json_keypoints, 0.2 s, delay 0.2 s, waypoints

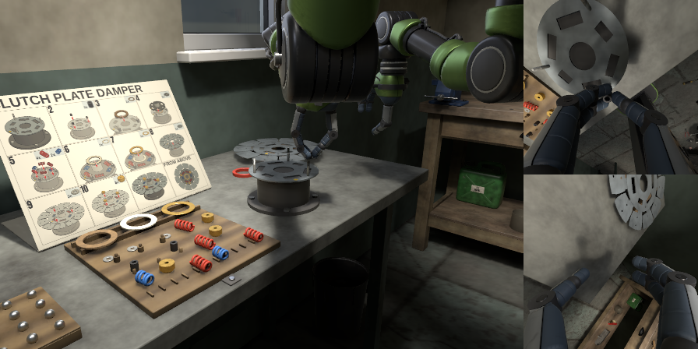R 408 -435 148, 52 -33 -79, 66 -43 61, 60, tips 0 -39 145, 12 38 146, -12 38 146. L 393 -150 123, 5 4 -100, -75 -65 -7, 0, tips 0 9 146, 12 -7 147, -12 -9 147. Base. Camera -85 524 347, 64 -70 -32, -74 -68 -1
{"right": {"points": [346.1, -395.5, 243.2, 381.5, -418.0, 123.8, 434.5, -452.4, 172.9], "thumb": [0.0, -39.2, 145.4], "index": [11.5, 38.0, 146.4], "middle": [-11.5, 38.0, 146.4]}, "left": {"points": [386.4, -155.6, 242.8, 385.3, -156.8, 122.4, 400.4, -143.7, 123.8], "thumb": [0.0, 9.0, 145.7], "index": [11.5, -6.9, 146.7], "middle": [-11.5, -9.2, 147.5]}, "base": [0.0, 0.0, 0.000]}

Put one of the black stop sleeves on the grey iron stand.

{"right": {"points": [345.8, -395.3, 242.7, 381.4, -418.2, 123.4, 434.7, -452.6, 173.1], "thumb": [0.0, -39.7, 144.9], "index": [11.5, 38.3, 146.4], "middle": [-11.5, 38.3, 146.4]}, "left": {"points": [386.1, -155.5, 242.8, 385.2, -156.5, 122.4, 400.3, -143.4, 123.8], "thumb": [0.0, 4.7, 144.0], "index": [11.5, -4.2, 145.6], "middle": [-11.5, -4.0, 145.4]}, "base": [-0.6, -0.5, 0.000]}
